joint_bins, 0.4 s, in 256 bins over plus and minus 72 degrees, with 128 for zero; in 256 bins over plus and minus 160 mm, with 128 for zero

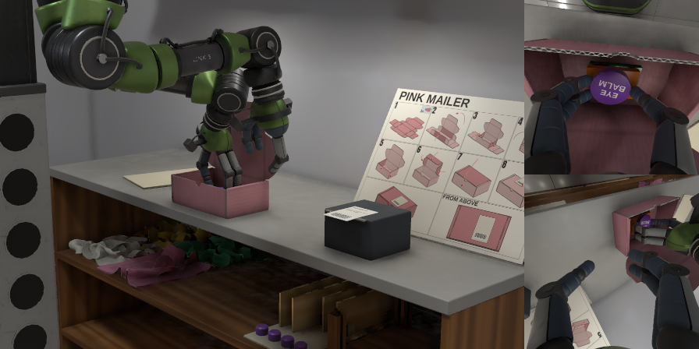R joints 3 -24 120 -9 -83 -82, 373 -185 150, 30 49 -82, 3 85 52, 48, tips 0 -33 146, 12 32 147, -12 32 147. L joints -42 8 72 -33 -104 -48, 412 7 45, 9 0 -100, 1 100 0, 51, tips 0 34 145, 12 -35 147, -12 -34 147. Torso joints 827. Base. Camera -735 -1424 476, 65 73 -21, 75 -67 0

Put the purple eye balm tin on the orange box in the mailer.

128 128 128 128 128 128 107 128 128 128 128 128 128 128 128 128 128 128 128 128 128 128 133 128 138 128 128 120 127 128 121 127 128 128 128 128
